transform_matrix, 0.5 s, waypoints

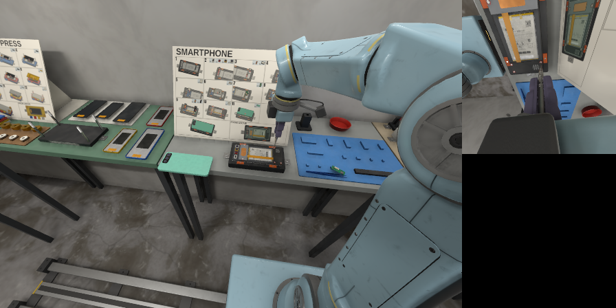R 444 111 99, 0 0 -100, 99 12 0, 7. Base. Head 8 46. Camera 19 196 427, 69 10 -72, 14 -99 0
matrix: -0.120 0.993 -0.002 0.444 0.993 0.120 -0.001 0.111 -0.001 -0.002 -1.000 0.099; gripper: 0.007
base: 0.000 0.000 0.000
head: 0.141 0.802

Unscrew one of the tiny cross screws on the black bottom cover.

matrix: -0.534 0.846 -0.006 0.446 0.846 0.534 -0.006 0.110 -0.002 -0.008 -1.000 0.105; gripper: 0.000
